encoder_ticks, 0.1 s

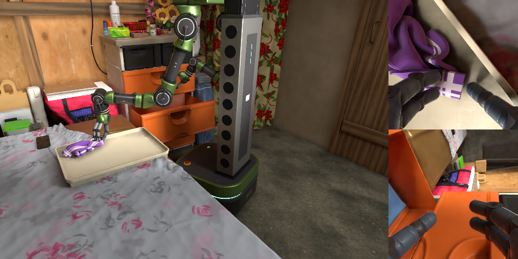R joints 0 -18 131 22 -89 -40, 470 -90 706, 69 66 -31, 22 21 95, 39, tips 0 -29 145, 12 28 146, -12 27 146. L joints 37 14 83 9 -99 74, 445 552 529, -16 48 -86, 29 -82 -50, 32, tips 0 25 146, 12 -24 147, -12 -24 147. Torso joints 368. Base. Camera -752 1357 1192, 52 -75 -41, -82 -57 0
2053,1846,3539,2295,1036,1595,39,0,-29,145,12,28,146,-12,27,146,2465,2209,2987,2156,920,2887,32,0,25,146,12,-24,147,-12,-24,147,368,0,0,2048

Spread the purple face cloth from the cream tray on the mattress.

2053,1846,3539,2295,1036,1595,40,0,-29,145,12,28,146,-12,28,146,2465,2209,2981,2157,927,2886,32,0,25,145,12,-24,147,-12,-23,147,368,0,0,2048
